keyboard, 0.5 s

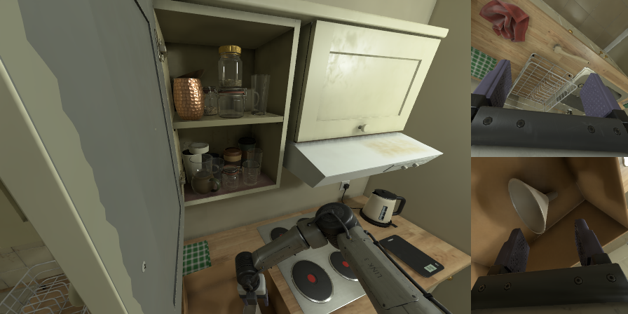R 77 720 337, 24 97 -3, 96 -24 -12, 63. L -427 417 -6, 0 100 0, -75 0 -66, 94. Base. Head -41 23. Camera 1779, 0 39 92, 100 0 0

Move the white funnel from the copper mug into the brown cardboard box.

R> d23 r66 s16 i2 j14 z31
